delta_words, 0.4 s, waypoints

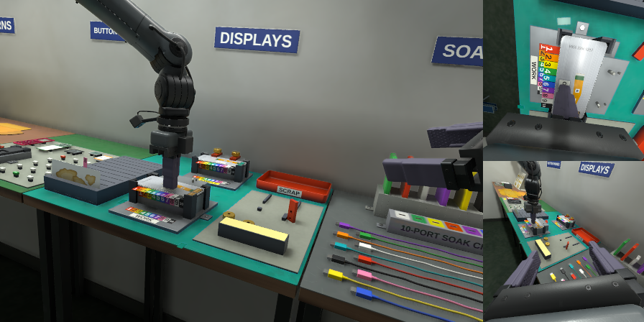R 241 66 390, -45 26 85, 76 -38 52, 94. L -140 243 671, 0 100 0, 40 0 92, 0. Base. Camera 316, 3 25 97, 99 -10 0

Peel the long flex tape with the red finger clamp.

R right 0 L right 37 up 16 away 2 tipnear 1 cw 14 tipright 3 open 36
